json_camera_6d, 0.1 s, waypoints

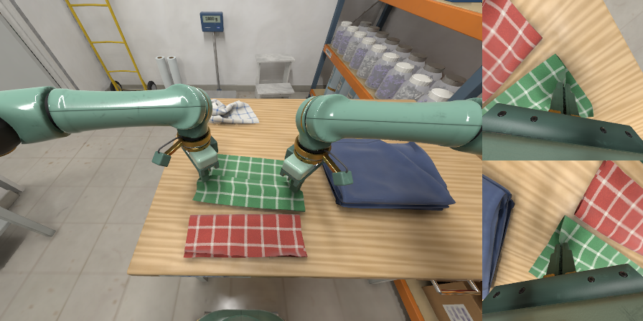R 142 68 468, -1 68 73, -76 47 -45, 2. L -101 43 490, -1 68 73, -58 -60 56, 2. Base. Head 0 50. Camera 1251, 0 -64 -77
{"right": {"position": [0.142, 0.068, 0.468], "rotation": [0.652, 0.560, -0.511, -0.758, 0.473, -0.450], "gripper": 0.002}, "left": {"position": [-0.101, 0.043, 0.490], "rotation": [-0.817, 0.417, -0.399, -0.577, -0.598, 0.557], "gripper": 0.002}, "base": [0.000, 0.000, 0.000], "head": [0.001, 0.872]}

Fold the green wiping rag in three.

{"right": {"position": [0.145, 0.071, 0.490], "rotation": [0.654, 0.528, -0.542, -0.756, 0.435, -0.489], "gripper": 0.002}, "left": {"position": [-0.099, 0.048, 0.512], "rotation": [-0.816, 0.379, -0.437, -0.578, -0.560, 0.594], "gripper": 0.000}, "base": [0.000, 0.001, 0.000], "head": [-0.002, 0.871]}
